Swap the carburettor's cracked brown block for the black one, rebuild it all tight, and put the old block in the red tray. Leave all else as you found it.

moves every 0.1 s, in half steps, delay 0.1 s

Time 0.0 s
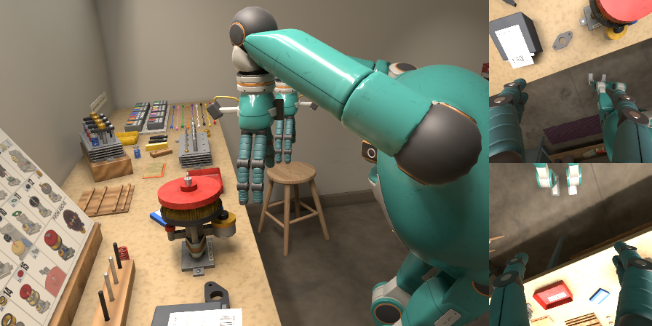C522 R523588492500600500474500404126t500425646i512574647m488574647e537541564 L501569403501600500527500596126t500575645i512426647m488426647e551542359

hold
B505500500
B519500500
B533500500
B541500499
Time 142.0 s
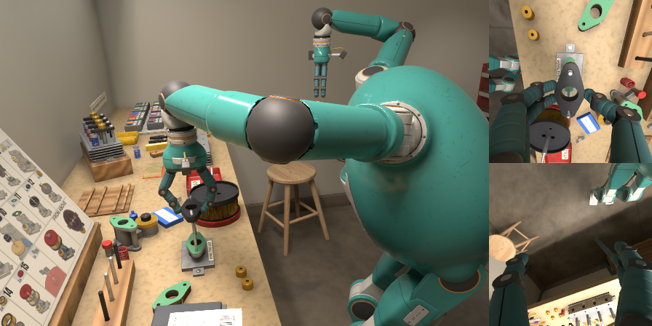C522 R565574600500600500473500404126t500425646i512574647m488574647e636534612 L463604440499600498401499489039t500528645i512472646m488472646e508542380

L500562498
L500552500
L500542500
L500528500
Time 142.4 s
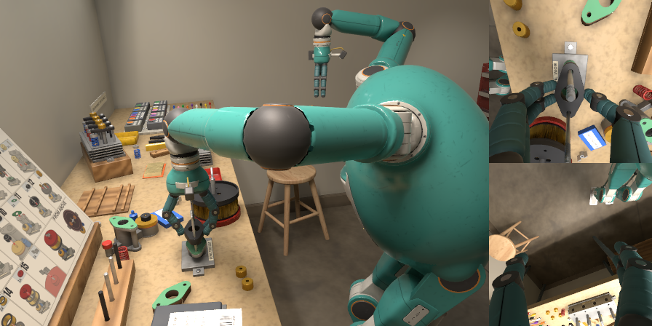C522 R565574600500600500473500404126t500425646i512574647m488574647e636534612 L463616440499600498401499489039t500528645i512472646m488472646e507545381

L500516500
L500508500
hold
hold
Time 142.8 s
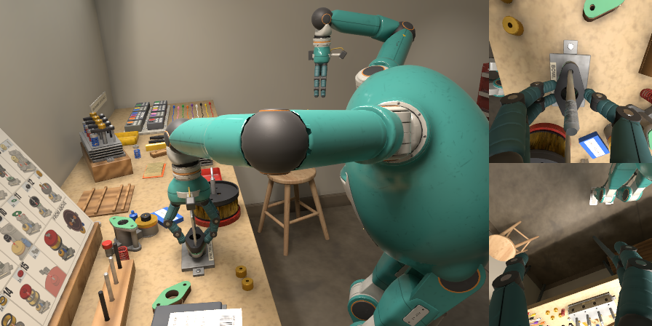C522 R565574600500600500473500404126t500425646i512574647m488574647e636534612 L463619440499600498401499489040t500528645i512472647m488472646e506545381

Lt500492498i500507499m500507499
L500498500t500497500i500502500m500502500
Lt500501500i500499500m500499500
Lt500502500i500498500m500498500
L500498500t500503500i500497500m500497500
L500496500t500504500i500496500m500496500
L500484500t500507500i500494500m500494500
L500468500
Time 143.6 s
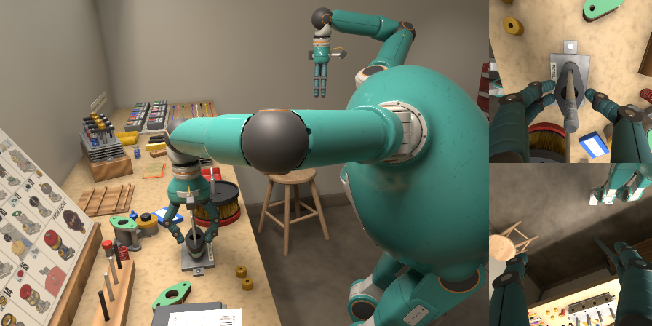C522 R565574600500600500473500404126t500425646i512574647m488574647e636534612 L464618440499600498401499489047t500532645i512468647m488468646e506545381

L500446500
L500430500
L500422500
L500424502
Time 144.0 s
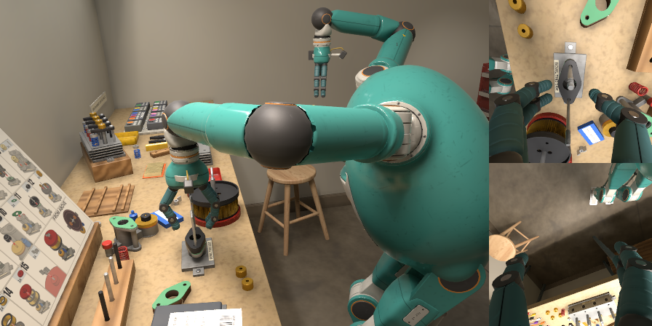C522 R565574600500600500473500404126t500425646i512574647m488574647e636534612 L463606440499600498401499489056t500537645i512464647m488464646e508541380

L500438500
L500456500
L500476500
hold
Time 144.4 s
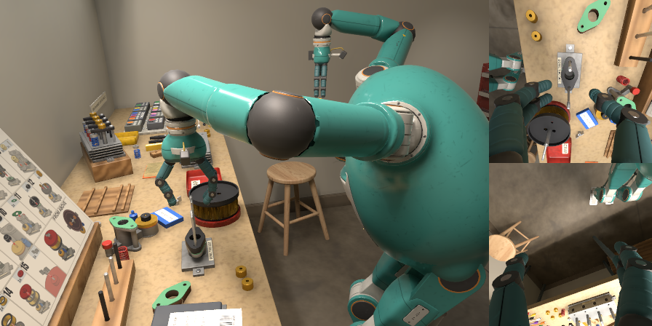C522 R565574600500600500473500404126t500425646i512574647m488574647e636534612 L463593440499600498401499488056t500537645i512464647m488464646e508539381

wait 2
Lt500502501i500497501m500497501
Lt500511503i500488503m500488503
Lt500522503i500475502m500478502
Lt500532500i500472500m500469500
